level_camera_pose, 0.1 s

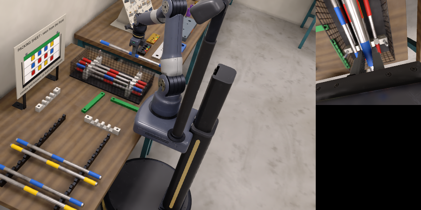R 96 1108 1730, -1 100 0, 36 0 93, 19. Base. Camera 2137, 14 64 76, 98 -21 0
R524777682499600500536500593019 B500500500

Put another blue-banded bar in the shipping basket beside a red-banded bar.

R521777685499600500536500593000
